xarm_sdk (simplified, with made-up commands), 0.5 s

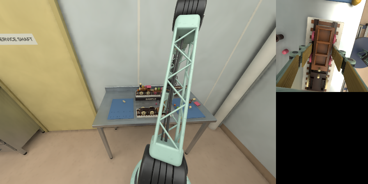R 225 -620 971, 1 1 -100, -63 78 0, 69. Base. Camera 31 138 1691, 48 -67 -57, -81 -58 0
arm.set_servo_cartesian([225.0, -620.3, 970.6, -179.9, 0.7, -141.2])
arm.set_gripper_position(332)
base.move(0.0, 0.0, 0.0)

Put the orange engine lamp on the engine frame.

arm.set_servo_cartesian([218.1, -636.6, 997.7, -180.0, 0.6, -144.1])
base.move(0.1, 0.0, 0.0)
